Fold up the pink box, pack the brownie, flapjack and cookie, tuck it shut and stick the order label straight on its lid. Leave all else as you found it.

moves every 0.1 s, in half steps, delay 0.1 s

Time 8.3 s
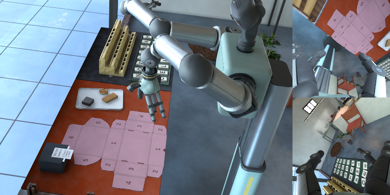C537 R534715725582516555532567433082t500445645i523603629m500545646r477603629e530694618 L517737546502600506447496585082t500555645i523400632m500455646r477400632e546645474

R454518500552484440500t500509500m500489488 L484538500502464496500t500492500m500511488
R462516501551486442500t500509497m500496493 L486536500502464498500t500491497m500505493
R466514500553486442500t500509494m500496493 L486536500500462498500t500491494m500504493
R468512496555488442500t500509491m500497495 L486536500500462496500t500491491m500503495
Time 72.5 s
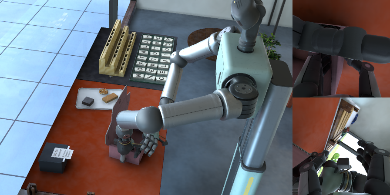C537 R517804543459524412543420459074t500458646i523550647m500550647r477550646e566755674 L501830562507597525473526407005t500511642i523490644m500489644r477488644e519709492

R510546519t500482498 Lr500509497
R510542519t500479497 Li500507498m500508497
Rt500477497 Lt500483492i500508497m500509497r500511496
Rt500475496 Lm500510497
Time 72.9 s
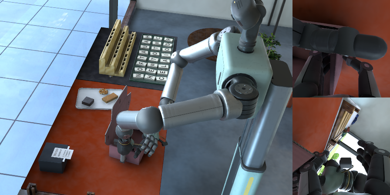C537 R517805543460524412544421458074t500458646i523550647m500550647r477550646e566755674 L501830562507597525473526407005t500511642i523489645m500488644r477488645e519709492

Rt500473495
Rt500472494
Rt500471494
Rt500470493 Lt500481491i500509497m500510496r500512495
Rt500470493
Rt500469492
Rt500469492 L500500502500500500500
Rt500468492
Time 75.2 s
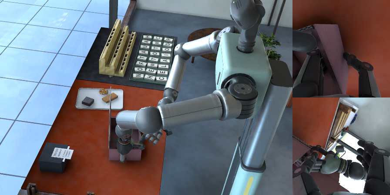C537 R524796564459524412541418459103t500430641i523550647m500550647r477550646e576744693 L501830562507597525473526407014t500516643i523483646m500484645r477483646e519709492

R518464601524518471500t500517504 L502498500t500517501i500488500m500488501r500489501
R515464592529524463500t500514503 L502488498t500511501i500491501
R513468592527524463500t500506502i500499500m500498500r500498500 L504474498t500505500
R517482607516524470500t500505501i500495500m500495500r500495500 L502462496t500501500r500498500
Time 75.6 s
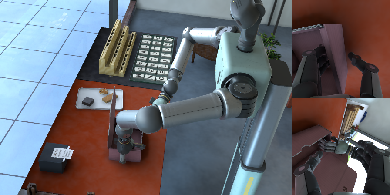C537 R527790583456547423517421442088t500444644i523550647m500550647r477550646e585726707 L501828562507597525473526407038t500529645i523472646m500473646r477474647e519707491

R522498619504526480500t500507500r500495500 L501452494
R525506626498526484500t500510500i500495500m500495500r500495500 L500428496500504498500
R525506624496526485500t500510500i500495500m500495500r500495500 L501412492500506498500e504444480
R523508626495526487500t500501500i500499500m500499500r500498500 L492430447500504500500e516448452
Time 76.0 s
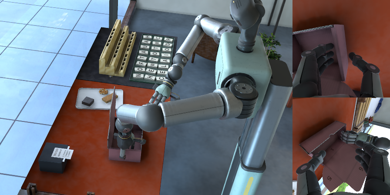C537 R531790609451557434493422438075t500451645i523545647m500545647r477545646e606713716 L501815561508597525472526408039t500529645i523472646m500472646r477472647e520698486

R521508621497526488500t500509500i500494500m500494500r500493500 L488462398
R519508621498526486500t500499500i500498500m500498500r500498500 L485476371e544494403
R516506617496526485500t500502500 L483478373e547498411
R502508615496526485500t500501500 L477478390e540500432
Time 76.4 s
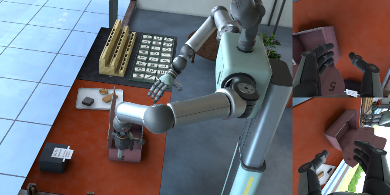C537 R534791637445560442473422444067t500456645i523541647m500541647r477540646e624702717 L498806540508597525471526408040t500529645i523472646m500472646r477472647e529694467

R480510616498526486500 L462470411e530500455
R452512611497526488500 L433458452e500486502
R435516607496526485500 L413454483
R425514600496526485500 L439468503500500500500
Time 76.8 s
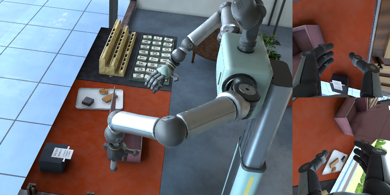C537 R526795664441566453452425454066t500457645i523541647m500541647r477541646e626700717 L484797525508597525470526408040t500529645i523472646m500472646r477472647e531691465

R428512592497524488500 L479490504
R461504554499516492500 L502498498
R492496515
hold
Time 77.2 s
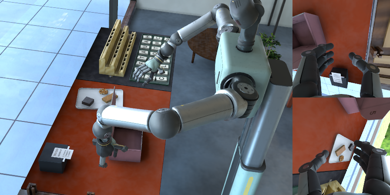C537 R515797677441569458442428462066t500457645i523541647m500541647r477541646e621702718 L481796525508597525470526408040t500529645i523472646m500472646r477472647e530691466

hold
hold
hold
L500502498
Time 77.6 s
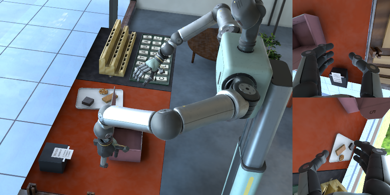C537 R515797677441569459442428462066t500457645i523541647m500541647r477541646e621702718 L481796525508597525470526408040t500529645i523472646m500472646r477472647e530691466

R504500498
R504500498
hold
hold
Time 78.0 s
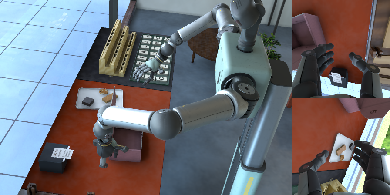C537 R516797677441569459442428462066t500457645i523541647m500541647r477541646e621702718 L481797525508597525470526408040t500529645i523472646m500472646r477472647e530691466

L500500498
B499498503
B498492512
L504498498 B496484524
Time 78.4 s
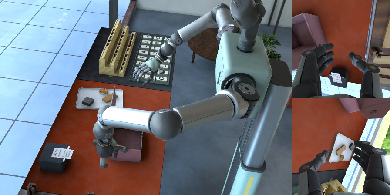C537 R515797677441569459443428461066t500457645i523541647m500541647r477541646e619702719 L481797524508597525471526408040t500529645i523472646m500472646r477472647e532691466

B495476537
B493468547
B492461557
B491456565
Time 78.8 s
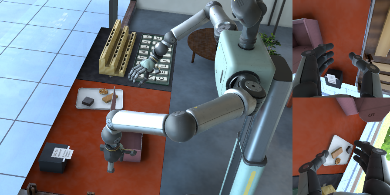C537 R507797673446569452448428454066t500457645i523541647m500541647r477541646e603702729 L492797518505597526482526405040t500529645i523472646m500472646r477472647e551691467

B491453571
B490450575
B490449575
B491450574
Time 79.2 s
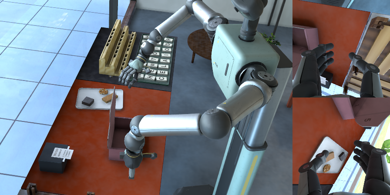C537 R493797666458569441459428444066t500457645i523541647m500541647r477541646e574702741 L512797511499597526503526404040t500529645i523472646m500472646r477472647e582691474

B491452572
B492455567
B492460560
B493467550
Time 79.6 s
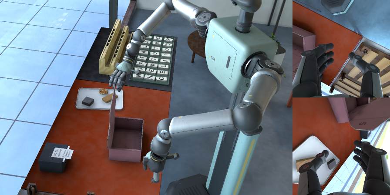C537 R481797656471569434472428437066t500457645i523541647m500541647r477541646e546702746 L532797508493597525524526406040t500529645i523472646m500472646r477472647e607691486

B494474540
B496481529
B498490516
hold
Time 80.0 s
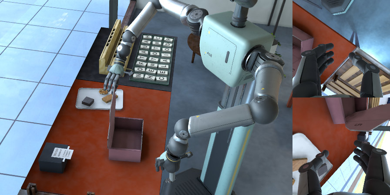C537 R475797649479569431479428434066t500457645i523541647m500541647r477541646e533702746 L543797508491597524534526410040t500529645i523472646m500472646r477472647e618691493

hold
hold
hold
hold
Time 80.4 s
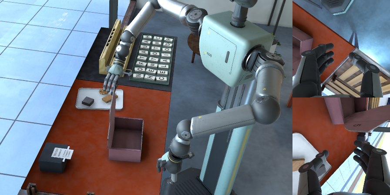C537 R475797648479569431479428434066t500457645i523541647m500541647r477541646e533702746 L543797508491597524534526410040t500529645i523472646m500472646r477472647e618691493

hold
hold
hold
hold
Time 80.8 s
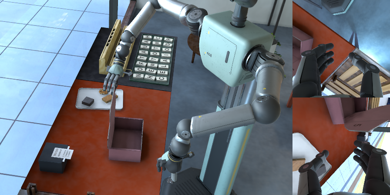C537 R475797649479569431479428434066t500457645i523541647m500541647r477541646e533702746 L543797508491597524534526410040t500529645i523472646m500472646r477472647e618691493

R492498503513476506500
R481500510527454513500
R474500511533444514500
R475500509533444514500
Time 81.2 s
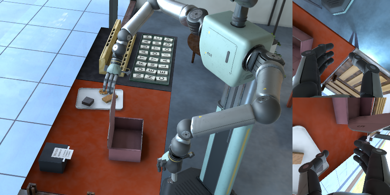C537 R473798651489576436499436423066t500457645i523541647m500541647r477541646e528704742 L543797508491597524534526410040t500529645i523472646m500472646r477472647e618691493

R477498507533444514500
R479500509533444514500
R479498509533444514500
R479500509533444514500
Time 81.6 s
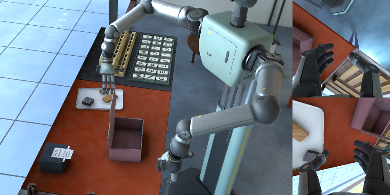C537 R467798653503589454539457419066t500457645i523541647m500541647r477541646e517707732 L543797508491597524534526410040t500529645i523472646m500472646r477472647e618691493

R479500508530444516500e449496435
R479502508528444516500e457490438
R479500509527444513500
R480502512523442513500
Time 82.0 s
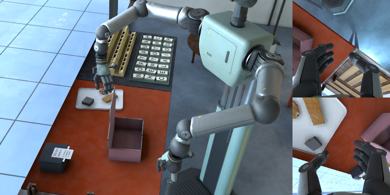C537 R461799656507597479578481440066t500457645i523541647m500541647r477541646e508706719 L543797508491597524534526410040t500529645i523472646m500472646r477472647e618691493

R478502511519442512500
R478502511517442512500
R478502511515440512500
R478502511513438510500
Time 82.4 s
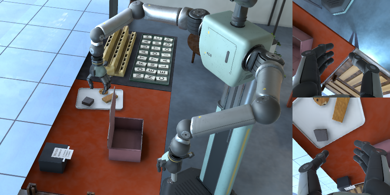C537 R457800658505600492596493473066t500457645i523541647m500541647r477541646e504705711 L543797508491597524534526410040t500529645i523472646m500472646r477472647e618691493

R478502513511436507500
R476502513507434507500
R478504513505434505500
R478504513504436502500e493490477
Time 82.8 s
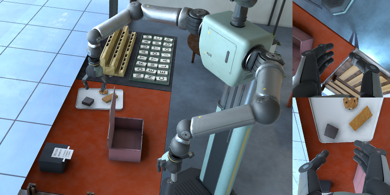C537 R451801661501600499598499521066t500457645i523541647m500541647r477541646e502704707 L543797508491597524534526410040t500529645i523472646m500472646r477472647e618691493

R478502513500438502500
R478502513500440500500
R480506512500446500500
R483510510500452500500
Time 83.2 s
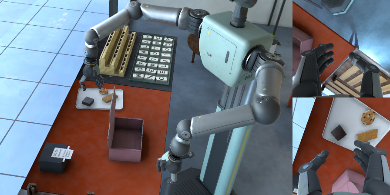C537 R445803664500600500576500565066t500457645i523541647m500541647r477541646e501702704 L543797508491597524534526410040t500529645i523472646m500472646r477472647e618691493

R484516512500450500500
R483526510500448500500
R487562510500456500500
R491590507500470502500
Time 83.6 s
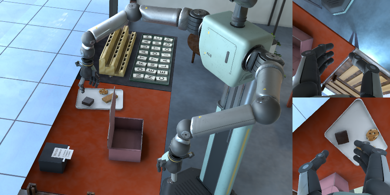C537 R441808666501600500550500586066t500457645i523541647m500541647r477541646e500705698 L543797508491597524534526410040t500529645i523472646m500472646r477472647e618691493

R498564504500486502500
R500522502
hold
hold
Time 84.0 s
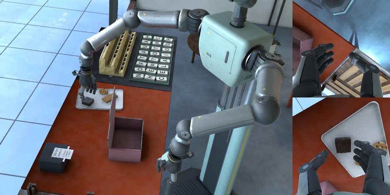C537 R440820667500600500542500591066t500457645i523541647m500541647r477541646e499710695 L543797508491597524534526410040t500529645i523472646m500472646r477472647e618691493

hold
hold
R504496500
hold
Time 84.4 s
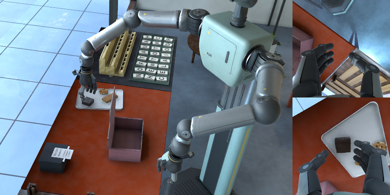C537 R440820667500600500542500591066t500457645i523541647m500541647r477541646e499710695 L543797508491597524534526410040t500529645i523472646m500472646r477472647e618691493

hold
R504496500
hold
hold
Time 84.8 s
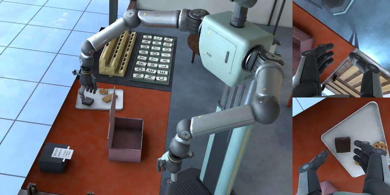C537 R440819667500600500542500591066t500457645i523541647m500541647r477541646e499710696 L543797508491597524534526410040t500529645i523472646m500472646r477472647e618691493

R510530503
R513558508502498500500
R511556507
R506532501
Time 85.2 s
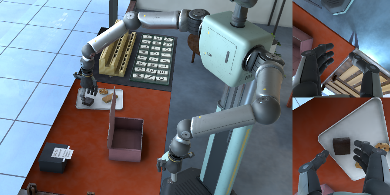C537 R442827668500600501541499591066t500457645i523541647m500541647r477541646e500715693 L543797508491597524534526410040t500529645i523472646m500472646r477472647e618691493

R504512500
R504502500
hold
Rt500502500i500498500m500498500r500498500
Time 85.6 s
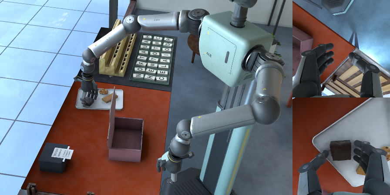C537 R442831668500600501541499591066t500457645i523541647m500541647r477541646e500716693 L543797508491597524534526410040t500529645i523472646m500472646r477472647e618691493

Rt500505500i500495500m500495500r500495500
hold
Rt500505500i500495500m500495500r500495500
Rt500505500i500495500m500495500r500495500
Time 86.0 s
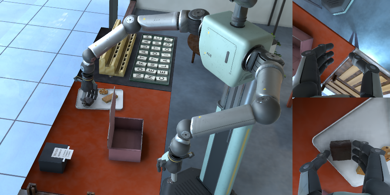C537 R442831668500600501541499591057t500461645i523537647m500536647r477536646e500716693 L543797508491597524534526410040t500529645i523472646m500472646r477472647e618691493

Rt500505500i500495500m500495500r500495500
Rt500505500i500495500m500495500r500495500
Rt500500499i500495500m500495500r500499500
Rt500503500i500499500m500499500
Rm500501500
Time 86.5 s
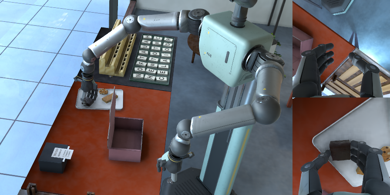C537 R442830668500600501541499591051t500463645i523532647m500532647r477532647e500716693 L543797508491597524534526410040t500529645i523472646m500472646r477472647e618691493

Rt500504500
hold
Ri500499500m500498500r500498500
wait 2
R504486500
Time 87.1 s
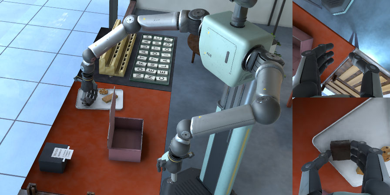C537 R442830668500600501541499591050t500465645i523533647m500532647r477532647e500716693 L543797508491597524534526410040t500529645i523472646m500472646r477472647e618691493

R504468500i500498500
R502426500
R506392499498502500500
R525390497498506500500t500503500i500498500m500498500r500499500
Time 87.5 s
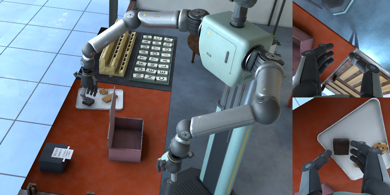C537 R442816667500600500542500591048t500466645i523531647m500532647r477531647e500708699 L543797508491597524534526410040t500529645i523472646m500472646r477472647e618691493

R547412494500510500500r500498500e516448550
R558450489500512500500t500503500i500496500m500497500r500497500
R539484493t500505500i500494500m500495500r500495500
R514500498t500506500i500494500m500494500r500495500
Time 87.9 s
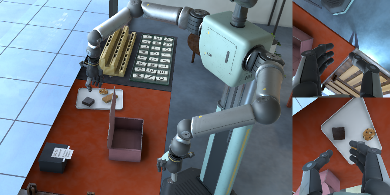C537 R451804666499600500548500588041t500469645i523527647m500528647r477528647e503701710 L544797508491597524534526410040t500529645i523472646m500472646r477472647e618691493

R500500498500500500500t500506500i500494500m500494500r500495500
Rt500506500i500494500m500494500r500495500
Rt500506500i500494500m500494500r500495500
Rt500506500i500494500m500494500r500495500
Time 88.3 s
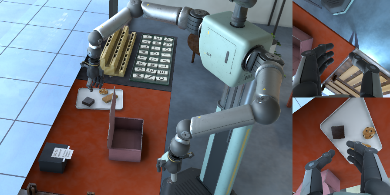C537 R451805666499600500548500588027t500476645i523520647m500521647r477522647e503701710 L543797508491597524534526410040t500529645i523472646m500472646r477472647e618691493

Rt500506500i500494500m500494500r500495500
Rt500506500i500494500m500494500r500495500
Rt500506500i500494500m500494500r500495500
Rt500506500i500494500m500494500r500495500
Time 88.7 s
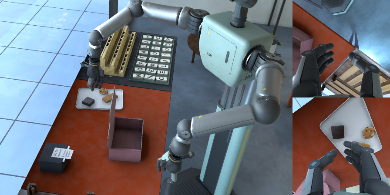C537 R451805666499600500548500588012t500483645i523512647m500513647r477516647e503701710 L543797508491597524534526410040t500529645i523472646m500472646r477472647e618691493

Rt500506500i500494500m500494500r500495500
Rt500506500i500494500m500494500r500495500
Rt500506500i500494500m500494500r500495500
R500498500t500499500i500504500m500503500r500499500
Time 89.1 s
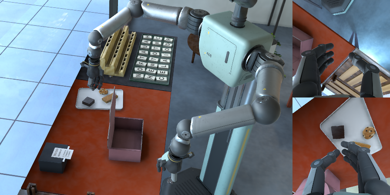C537 R451805666499600500548500588000t500489645i523507647m500507647r477511647e503701710 L543797508491597524534526410040t500529645i523472646m500472646r477472647e618691493

R483496504t500494500i500509500m500508500r500505500
R467498506t500490500i500512500m500512500r500509500
R467506506t500488500i500512500m500512500r500511500
R473516507t500488500i500512500m500512500r500511500
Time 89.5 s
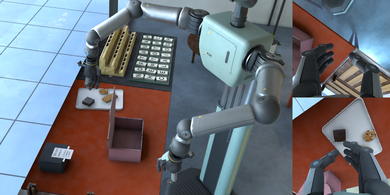C537 R445805667499600500548500588018t500481645i523517647m500518647r477518647e502701705 L543797508491597524534526410040t500529645i523472646m500472646r477472647e618691493

R483524506500500500500t500487500i500512500m500512500r500512500
R492530503t500487500i500512500m500512500r500512500
R498534502500500500500t500487500i500512500m500512500r500512500
R502540500t500488500i500512500m500512500r500512500
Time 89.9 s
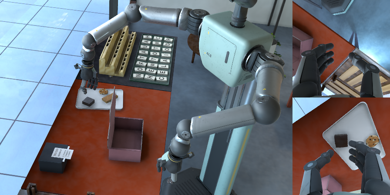C537 R442813668500600500548500588050t500465645i523533647m500534647r477534647e500705701 L543797508491597524534526410040t500529645i523472646m500472646r477472647e618691493

R502542500t500490500i500509500m500509500r500509500
R502540500i500506499
R504524500t500496499
R504508500
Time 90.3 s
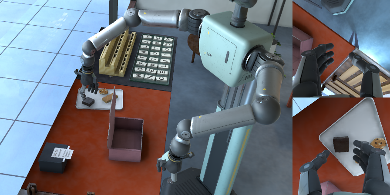C537 R442821668500600500548500588065t500458645i523541647m500540647r477540647e500710698 L543797508491597524534526410040t500529645i523472646m500472646r477472647e618691493

hold
hold
R504528500
R504558500
